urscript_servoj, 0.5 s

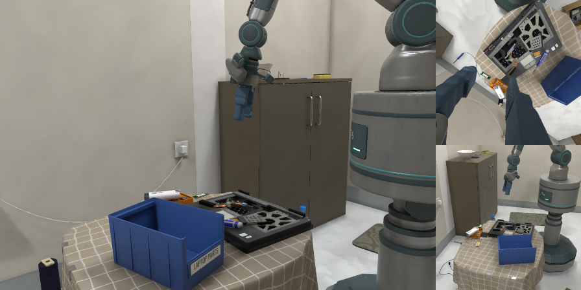R joints 9 31 126 2 13 5, 499 -72 320, 18 -2 -98, 27 96 3, 59. Torso joints 118. Camera 421 968 420, 14 -97 -18, -99 -14 -3
servoj([0.1581, 0.5349, 2.1961, 0.0416, 0.2235, 0.0792])
rq_move(88)
set_torso([0.118])

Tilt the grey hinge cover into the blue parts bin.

servoj([0.1354, 0.7578, 2.3938, 0.1482, -0.3988, 0.3239])
rq_move(122)
